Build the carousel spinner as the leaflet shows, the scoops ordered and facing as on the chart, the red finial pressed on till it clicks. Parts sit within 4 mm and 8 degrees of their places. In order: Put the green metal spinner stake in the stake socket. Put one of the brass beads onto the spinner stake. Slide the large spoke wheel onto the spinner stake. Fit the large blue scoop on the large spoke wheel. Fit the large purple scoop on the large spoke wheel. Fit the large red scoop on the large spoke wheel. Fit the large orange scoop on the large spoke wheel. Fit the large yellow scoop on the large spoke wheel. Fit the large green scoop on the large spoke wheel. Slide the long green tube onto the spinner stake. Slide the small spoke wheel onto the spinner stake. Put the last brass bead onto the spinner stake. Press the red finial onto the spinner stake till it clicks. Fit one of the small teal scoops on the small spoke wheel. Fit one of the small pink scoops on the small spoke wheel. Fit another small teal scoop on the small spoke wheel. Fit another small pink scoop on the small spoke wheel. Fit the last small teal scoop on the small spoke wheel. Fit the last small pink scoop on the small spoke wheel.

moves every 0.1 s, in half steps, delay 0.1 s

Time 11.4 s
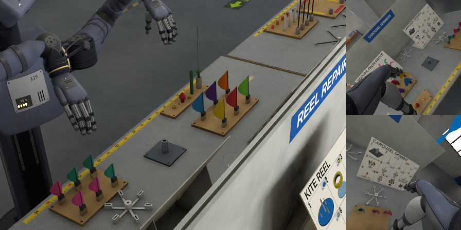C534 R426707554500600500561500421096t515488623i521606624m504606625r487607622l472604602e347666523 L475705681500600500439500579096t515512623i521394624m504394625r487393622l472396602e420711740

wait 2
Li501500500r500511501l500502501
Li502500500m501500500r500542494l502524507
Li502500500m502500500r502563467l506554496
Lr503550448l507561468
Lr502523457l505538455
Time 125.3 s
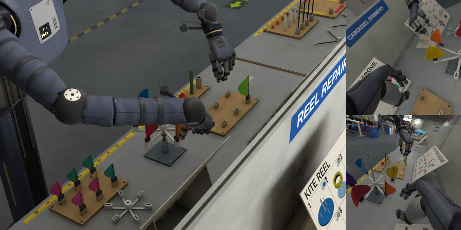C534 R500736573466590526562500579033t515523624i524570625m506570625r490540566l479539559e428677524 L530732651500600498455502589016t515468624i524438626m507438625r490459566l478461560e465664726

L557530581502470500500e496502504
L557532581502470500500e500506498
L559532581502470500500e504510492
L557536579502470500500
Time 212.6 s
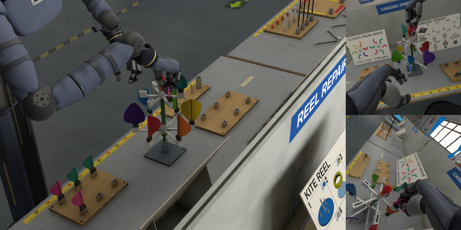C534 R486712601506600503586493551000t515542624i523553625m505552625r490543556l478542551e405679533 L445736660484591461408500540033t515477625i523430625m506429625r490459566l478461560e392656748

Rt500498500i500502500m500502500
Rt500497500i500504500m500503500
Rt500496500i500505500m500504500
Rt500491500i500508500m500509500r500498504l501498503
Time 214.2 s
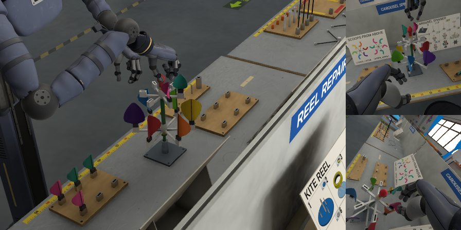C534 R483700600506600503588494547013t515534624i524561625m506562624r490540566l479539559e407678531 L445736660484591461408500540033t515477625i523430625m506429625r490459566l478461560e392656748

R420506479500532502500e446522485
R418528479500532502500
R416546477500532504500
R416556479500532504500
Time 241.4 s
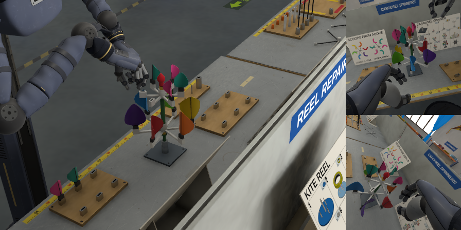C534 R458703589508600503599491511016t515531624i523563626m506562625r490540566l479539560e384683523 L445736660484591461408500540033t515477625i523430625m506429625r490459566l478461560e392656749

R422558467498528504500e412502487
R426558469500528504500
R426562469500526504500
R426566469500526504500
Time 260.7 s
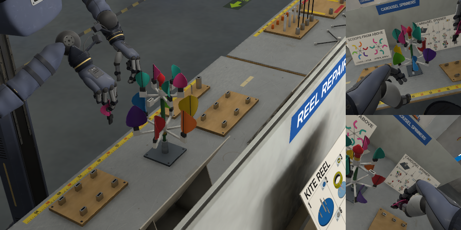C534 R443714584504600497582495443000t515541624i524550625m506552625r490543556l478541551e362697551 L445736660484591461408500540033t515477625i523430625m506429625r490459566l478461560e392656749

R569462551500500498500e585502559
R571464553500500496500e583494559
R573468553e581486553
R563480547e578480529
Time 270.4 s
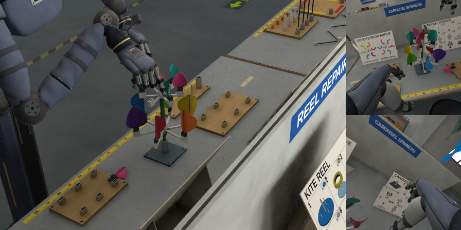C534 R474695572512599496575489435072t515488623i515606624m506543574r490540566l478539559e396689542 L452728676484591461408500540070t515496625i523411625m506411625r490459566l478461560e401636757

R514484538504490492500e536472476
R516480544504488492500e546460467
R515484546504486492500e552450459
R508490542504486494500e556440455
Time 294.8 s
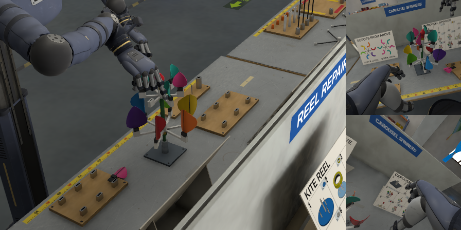C534 R474697571511599496576489436071t515488623i515605624m506543574r490540566l478539559e424637514 L452728676484591461408500540070t515496625i523411625m506411625r490459566l478461560e401636757

R494508500498500502500i500484501
R488512502496500504500t500509499i500488500
R482520504494498506500t500509500i500489500
R478526504492498506500t500513500i500488500
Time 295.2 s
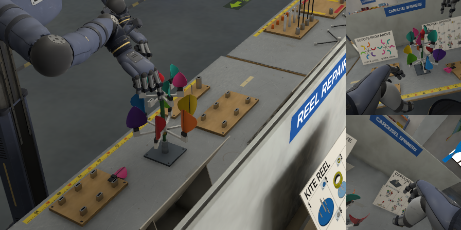C534 R472699571510599495576489436045t515506625i515588625m506543574r490540566l478539559e425638515 L452728676484591461408500540070t515496625i523411625m506411625r490459566l478461560e401636757

R474532504490498508500t500512500i500488500
R470538506490498510500t500509500i500488500
R464546506488498510500t500508500i500495500e510522522
R460552508486498512500t500502500i500495500e512526528
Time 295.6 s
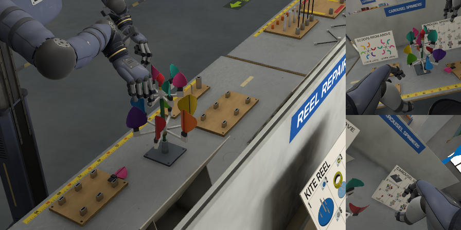C534 R467706572504599488577490438024t515519625i515573626m506543574r490540566l478539559e426642518 L452728676484591461408500540070t515496625i523411625m506411625r490459566l478461560e401636757

R456556510484498514500t500504500e510532532
R454562513484496514500t500502499i500496499e506538536
R456564510484496514500t501509498i501491498m500500498r500500498l501500499e504540538
R456564508482498516500t500503499i500497499m500501500r500500499l501500500e504542538
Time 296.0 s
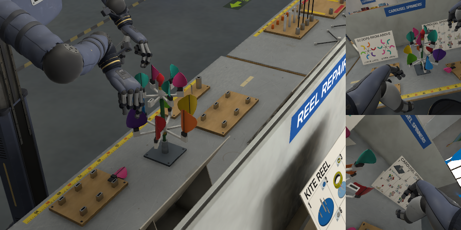C534 R457718574495597478580491440017t515524625i516569625m506543574r490540566l478539559e428648524 L452728676484591461408500540070t515496625i523411625m506411625r490459566l478461560e401636757

R456568508482498516500t500506499i500494499m500500499r500500498l500500499e500546542
R456572510482496516500t500497501i499504501m500500501r500500501l500500501e499546546
R458572512482496516500t500497501e497546548
R460572512484496514500e493546550
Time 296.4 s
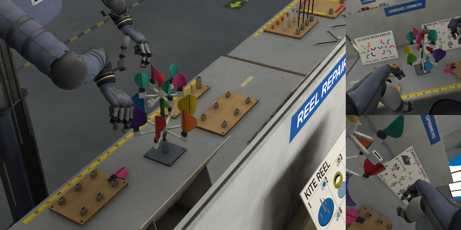C534 R447732576484592465582493443009t515529623i516563624m506543573r490540565l479539559e428658533 L452728676484591461408500540070t515496625i523411625m506411625r490459566l478461560e401636757

R464574510484498514500e489546550
R468576510482498516500e487546554
R472576510482496516500e485544558
R476574510484496514500e481540558
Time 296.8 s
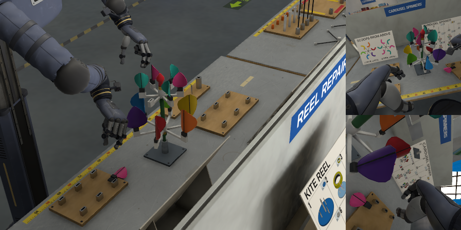C534 R439748578474584453584495446014t515526624i515567625m506544574r490540566l479539560e426668545 L452728676484591461408500540070t515496625i523411625m506411625r490459566l478461560e401636757

R484568510486498512500e481538556
R492564510488498510500e473540550
R502560512492498508500e463542546
R510556514494498506500e457542546
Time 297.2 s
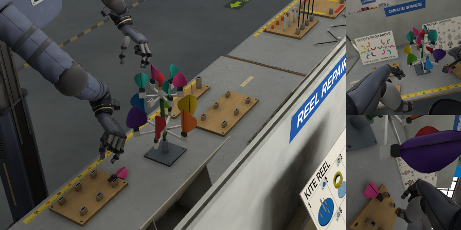C534 R436763580467575443585498448014t515526624i515567625m506544574r490540566l479539560e422677557 L452728676484591461408500540070t515496625i523411625m506411625r490459566l478461560e401636757

R516548516e461534546
R518540516e468524542
R514528514e478516534
R510518510e484510524
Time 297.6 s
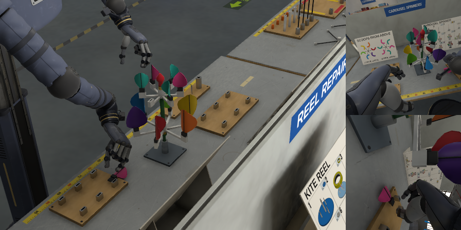C534 R438774583465572441586499448014t515526624i515567625m506544574r490540566l479539560e413684568 L452728676484591461408500540070t515496625i523411625m506411625r490459566l478461560e401636757

R506510504e492506512
hold
R500500498500500500500
hold
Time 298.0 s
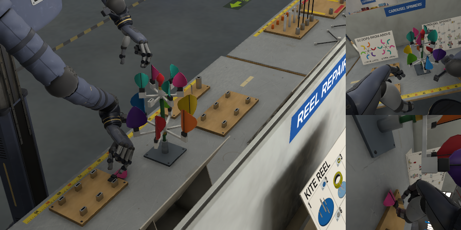C534 R440777584465573441586499448014t515526624i515567625m506544574r490540566l479539560e411686571 L452728676484591461408500540070t515496625i523411625m506411625r490459566l478461560e401636757

R500502500
R498508498
R496516496500500502500
R494520492e482512504
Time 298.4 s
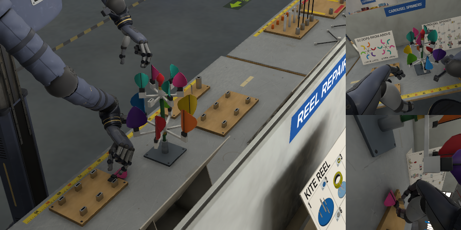C534 R440778584465573441586499448014t515526624i515567625m506544574r490540566l479539560e411686572 L452728676484591461408500540070t515496625i523411625m506411625r490459566l478461560e401636757

R492520490e478514500
R494516488e484510498
R496510492e488504498
R498506496e492502498
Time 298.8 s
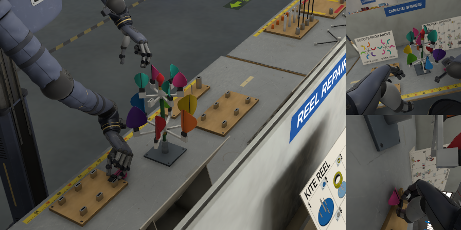C534 R438781582464572441586500448014t515526624i515567625m506544574r490540566l479539560e408688573 L452728676484591461408500540070t515496625i523411625m506411625r490459566l478461560e401636757

Re496500498
hold
R498502498t501505500i500497500
Ri500496500
Rt500506500i500495500
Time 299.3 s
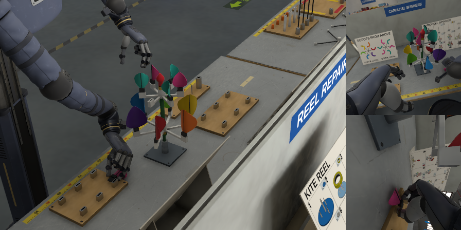C534 R438782581464572441586500448012t514528624i515567625m506544574r490540566l479539560e407689573 L452728676484591461408500540070t515496625i523411625m506411625r490459566l478461560e401636757

Rt501505500i501495500
Rt501505500i501494500
Rt501504500i501494500
R498502500t501501500i501496500
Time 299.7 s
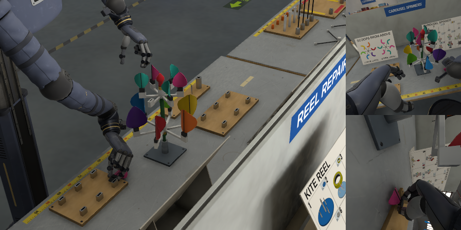C534 R438782581465572441586499448006t514533625i515564626m506543574r490540566l479539560e407689573 L452728676484591461408500540070t515496625i523411625m506411625r490459566l478461560e401636757

Rt501505498i501492497r500500499l500500499
Rt501511496i502487495m500500497r500500497l500500497
Rt502515495i503484494
Ri502486495m500500497r500500497l501500497
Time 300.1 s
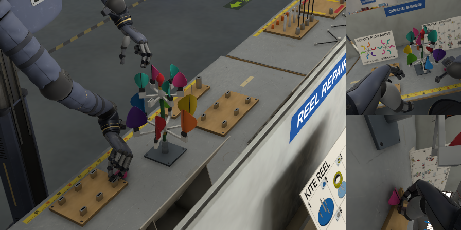C534 R438782581464572441586499448004t515534624i515561625m506544572r490540564l479539558e407689573 L452728676484591461408500540070t515496625i523411625m506411625r490459566l478461560e401636757

Ri502487496m500500497r500500497l501501498
Rm500500497r500500497l501501498
Rt501512496m500500497r500500497l500500498
hold
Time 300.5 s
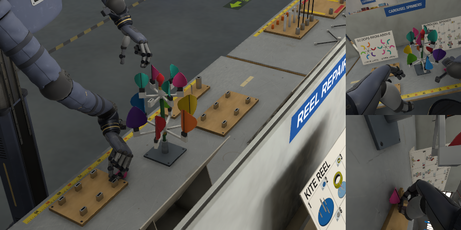C534 R438782581464572441586500448002t515536624i515561625m506544569r490540561l479540555e407689573 L452728676484591461408500540070t515496625i523411625m506411625r490459566l478461560e401636757

Ri502486495m500500497r500501497l500500498
hold
hold
R498492502i502487496m500500497r499501498l500501498
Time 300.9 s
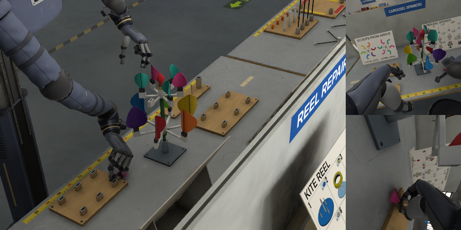C534 R438782581464572441586499448001t515536623i516560625m506544566r490541558l479540553e407689573 L452728676484591461408500540070t515496625i523411625m506411625r490459566l478461560e401636757

R498482502502498502500
R500472498504496502500t501509497i502490497m500501498r500501499e498500458
R498468496510494502500t501505499i501495499m500501499r500502499l500501500
R494470494516490504500t501504499m500501500r500501500
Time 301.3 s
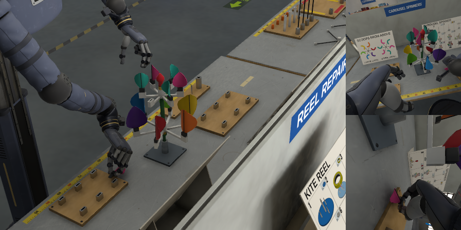C534 R438777581465573442587502450001t515536623i516559625m507545563r490542556l478541551e407689568 L452728676484591461408500540070t515496625i523411625m506411625r490459566l478461560e401636757

R492474492522484506500t501506499i501494498
R488480492528482508500t501507498i501492497
R486484490530480508500t501509497i501491497
R484488488530480508500t501508497i501492497
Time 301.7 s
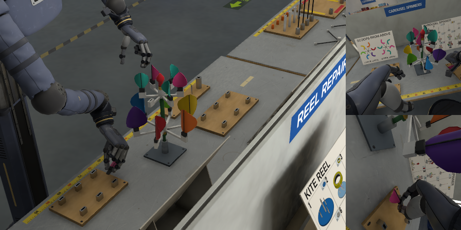C534 R436772580468582452592513462001t515536624i516559625m507545563r490543556l478542551e407686550 L452728676484591461408500540070t515496625i523411625m506411625r490459566l478461560e401636757

R484488488530480508500t500509497i501491497
R484488488528480508500t501510497i502489497
R484490488528480506500t501506498i501494498m500500499r500501499
R484490488530482506500t501504499i501495499e487466436
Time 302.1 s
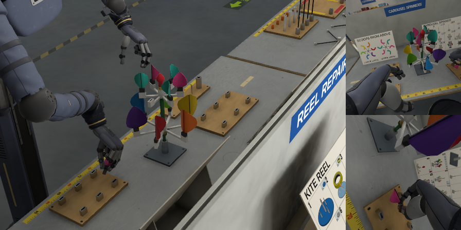C534 R433770579470589465595524481001t515536623i516559625m507545563r490543556l478542551e404681534 L452728676484591461408500540070t515496625i523411625m506411625r490459566l478461560e401636757

R484490488530482508500t500503499i500496498m500500501r500500501
R484492488530480508500t500504499l501499501
R482494488532478508500m500499502
R484492486532478508500t501506499i501494499
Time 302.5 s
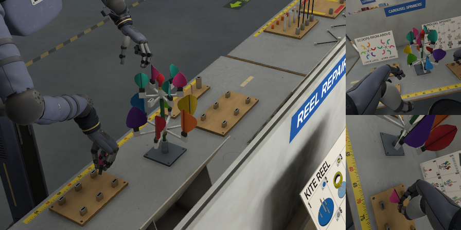C534 R429769577470594482595531501002t515536624i516560625m507545564r490543557l478541552e400674520 L452728676484591461408500540070t515496625i523411625m506411625r490459566l478461560e401636757

R484492486530480508500t501505499i501495499
R484494486530482508500t501506498i501493498
R484496488530482508500t500507497i501491497m500501499r500500499l500500499
R484496488530480508500t500506498i501493498
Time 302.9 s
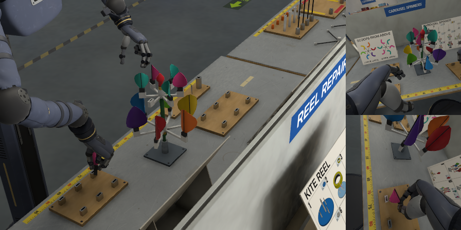C534 R425767575467594498592533523001t515536624i516560625m507544565r490543557l479541552e395666510 L452728676484591461408500540070t515496625i523411625m506411625r490459566l478461560e401636757

R484496488530478508500t500508498i501492498l500501499
R484496486530480508500t501506498i501494498m500500499
R484498488532480508500t501508498i501492498
R484500488530480508500t501509497i501491497
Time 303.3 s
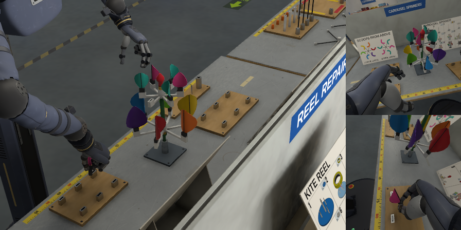C534 R421766573461591514585530544001t515536624i516559625m507545563r490543556l478542551e396659505 L452728676484591461408500540070t515496625i523411625m506411625r490459566l478461560e401636757

R488498488528482506500t501510496i502489496
R490498486528482506500t501512496i502488496e566470527
R488500486530480508500t501509497i501490497e536494522
R478502488532476510500t502511497e508514514
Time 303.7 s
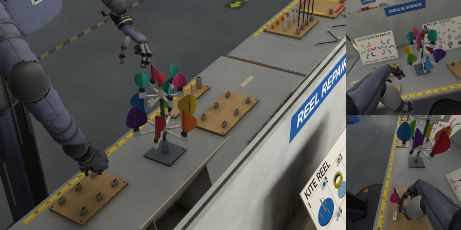C534 R418766571455585527576521561001t515536623i516559625m507545563r490543556l478542551e410650508 L452728676484591461408500540070t515496625i523411625m506411625r490459566l478461560e401636757

R478504488532478510500i502488496e496526512
R482506488530478510500t501512496e488536514
R486510490530480508500t500507498i501491497r499501499e482546518
R490514494526482506500t501509498i502490497e482550522
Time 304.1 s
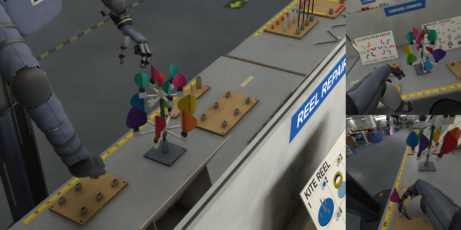C534 R414766569444574537564510577000t515537623i516559625m507545563r490543556l478542551e410655511 L452728676484591461408500540070t515496625i523411625m506411625r490459566l478461560e401636757

R492518498520486506500t501510497i502489496e484550526
R496518498512492504500t501512496i502488496e486540524
R498514500506496502500t501510496i501490496e490526518
R498508500t501505498i501494498
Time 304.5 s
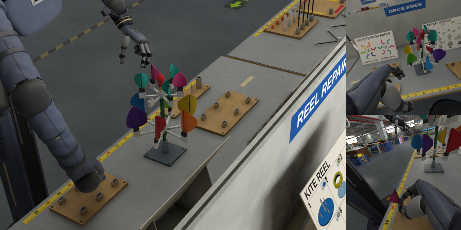C534 R412770568439568541556501583000t515537624i516559625m507545563r489543556l478542551e407665516 L452728676484591461408500540070t515496625i523411625m506411625r490459566l478461560e401636757

Rt501504499i501496499m500500501r500500501
Rr500499501l501499501
Rm500500502r500499502
Ri500494499
R500504498502504500500
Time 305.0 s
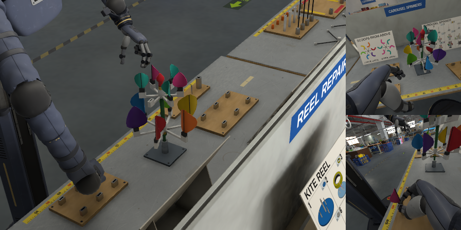C534 R412770568438567541556501583001t515536624i516560625m507545564r490542557l478541552e406667517 L452728676484591461408500540070t515496625i523411625m506411625r490459566l478461560e401636757

R498508496504506500500
R496510494504506500500e480516500
R498508494504504498500e478516498
R498504496
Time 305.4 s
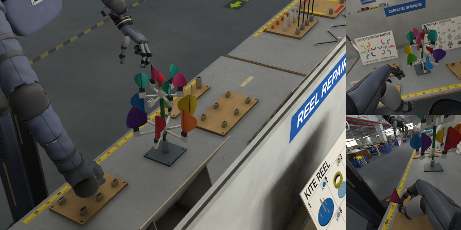C534 R412772568440566544559499581001t515536624i516560626m507545565r490542558l479541552e404669517 L452728676484591461408500540070t515496625i523411625m506411625r490459566l478461560e401636757

R498500500500502500500
R500500502
hold
hold
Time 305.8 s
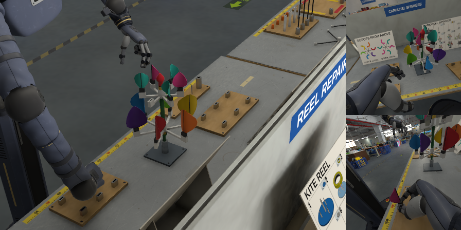C534 R412772567441566546560498580001t515536624i516560626m507545565r490542558l479541552e402670517 L452728676484591461408500540070t515496625i523411625m506411625r490459566l478461560e401636757

R500500500502500500500
R500500500504500500500
R500502500506502500500e486514506
R500506498506502498500e482516506
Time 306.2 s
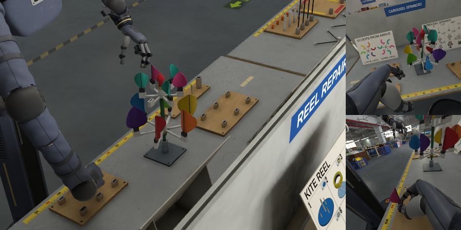C534 R412772567441566547560497580001t515536624i516560626m507545565r490542558l479541552e402670517 L452728676484591461408500540070t515496625i523411625m506411625r490459566l478461560e401636757

R498510498e488516510
R500512500
R500514500
R500516500500502500500
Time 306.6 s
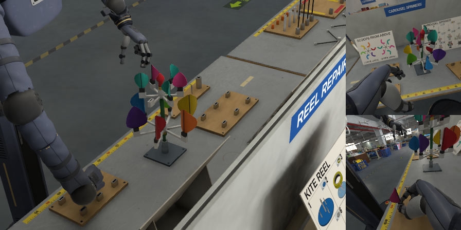C534 R412774567442565549561495579001t515536624i515560626m507545565r490542558l479541552e399674520 L452728676484591461408500540070t515496625i523411625m506411625r490459566l478461560e401636757

R500514502
R500510500500500500500
hold
R500502500
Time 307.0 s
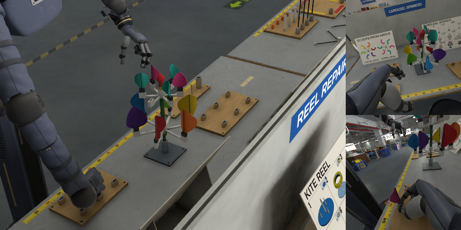C534 R412777567442565549561494579001t516536624i515560626m507545565r490542558l479541552e399677523 L452728676484591461408500540070t515496625i523411625m506411625r490459566l478461560e401636757

Rt499506498i501493497l500500501
Ri501492497
Rt499505499i501494498
Rt500502500i500498500l500500499
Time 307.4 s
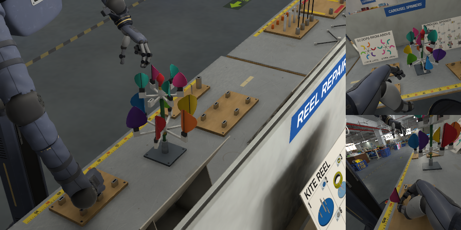C534 R412777567442565549561495579001t516536624i516559625m507545565r490542558l478541553e399677523 L452728676484591461408500540070t515496625i523411625m506411625r490459566l478461560e401636757

Rt500499500i500501500
R500500498t500497500i500502500
Rt500496500i500503500
Rt500495500i500504500
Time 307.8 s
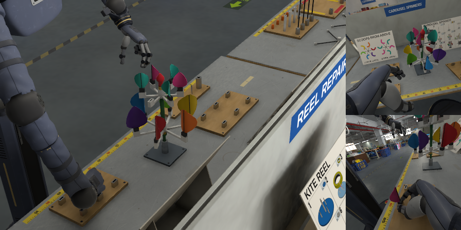C534 R412777567442565549561495579003t516535624i516561626m507545565r490542558l478541552e399677523 L452728676484591461408500540070t515496625i523411625m506411625r490459566l478461560e401636757

Rt499491500i499508500m500500502r500498503l500500501
Rt499493500i499506499m500497505r500499505l501498505
Rm500498505
Rm499500502r500500504l501499503
